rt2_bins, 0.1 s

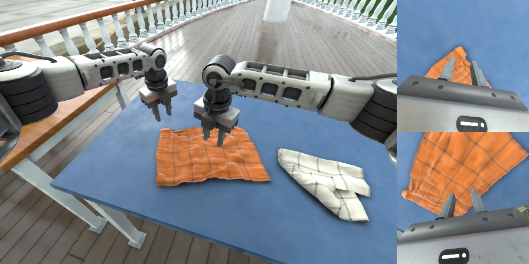R 467 -30 902, 0 0 -100, -56 -83 0, 36. L 594 147 886, 5 1 -100, 69 -72 3, 36. Base. Head 2 45. Camera 121 3 1278, 71 3 -71, 4 -100 0

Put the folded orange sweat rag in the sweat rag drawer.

0 121 137 127 128 127 140 171 128 129 126 129 128 116 171 128 128 128 128 128
